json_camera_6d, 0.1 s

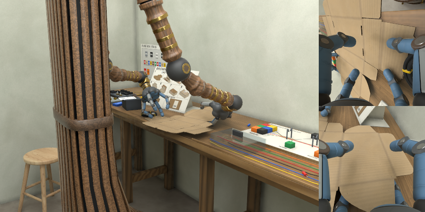R 312 33 2083, -25 18 95, 91 37 18, 111, tips 0 -65 179, 64 0 179, 0 65 179, -65 0 179. L -5 34 2207, 40 79 -46, -85 51 15, 96, tips 0 56 178, 59 0 179, 0 -60 179, -58 -2 179. Base. Camera 594, -1 -97 -23
{"right": {"position": [0.312, 0.033, 2.083], "rotation": [0.323, -0.912, 0.254, 0.912, 0.372, 0.175], "gripper": 0.111, "thumb": [0.000, -0.065, 0.179], "index": [0.064, 0.000, 0.179], "middle": [0.000, 0.065, 0.179], "ring": [-0.065, 0.000, 0.179]}, "left": {"position": [-0.005, 0.034, 2.207], "rotation": [-0.349, -0.331, -0.877, -0.849, 0.508, 0.146], "gripper": 0.096, "thumb": [0.000, 0.056, 0.178], "index": [0.059, 0.000, 0.179], "middle": [0.000, -0.060, 0.179], "ring": [-0.058, -0.002, 0.179]}, "base": [0.000, 0.000, 0.000]}

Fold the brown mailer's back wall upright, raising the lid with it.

{"right": {"position": [0.313, 0.032, 2.083], "rotation": [0.322, -0.912, 0.254, 0.912, 0.371, 0.175], "gripper": 0.110, "thumb": [0.000, -0.065, 0.179], "index": [0.065, 0.000, 0.179], "middle": [0.000, 0.064, 0.179], "ring": [-0.065, 0.000, 0.179]}, "left": {"position": [-0.004, 0.040, 2.208], "rotation": [-0.357, -0.327, -0.875, -0.842, 0.518, 0.151], "gripper": 0.108, "thumb": [0.000, 0.068, 0.180], "index": [0.060, 0.000, 0.179], "middle": [0.000, -0.060, 0.179], "ring": [-0.063, 0.004, 0.180]}, "base": [0.000, 0.000, 0.000]}
